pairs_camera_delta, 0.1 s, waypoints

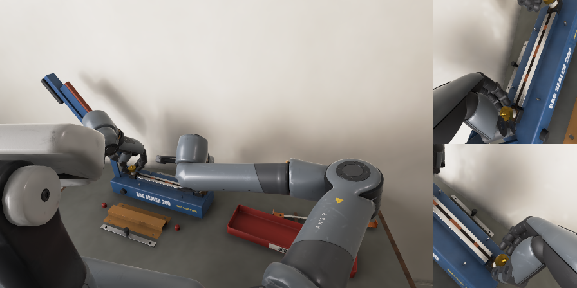R -53 123 845, 1 84 54, 20 -53 83, 31, tips 18 21 124, 25 69 124, 6 69 124, -13 40 66. L -288 81 917, -26 76 60, -74 24 -63, 28, tips 17 -25 123, 26 -69 125, 6 -69 125, -13 -40 67. Camera 673, -2 -84 -55

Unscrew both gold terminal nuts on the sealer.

R: position x=-1 y=+4 z=-6 rotation rx=+0.4 ry=-0.1 rz=+0.1 grip=-4 thumb thumb_x=-1 thumb_y=+4 thumb_z=-1 index index_x=+0 index_y=-1 index_z=+0 middle middle_x=+0 middle_y=+0 middle_z=+0 ring ring_x=+0 ring_y=+0 ring_z=+0 | L: position x=+0 y=+0 z=+0 rotation rx=+0.1 ry=+0.2 rz=+0.7 grip=-1 thumb thumb_x=+0 thumb_y=+0 thumb_z=+0 index index_x=+0 index_y=+0 index_z=+0 middle middle_x=+0 middle_y=+0 middle_z=+0 ring ring_x=+0 ring_y=+0 ring_z=-1
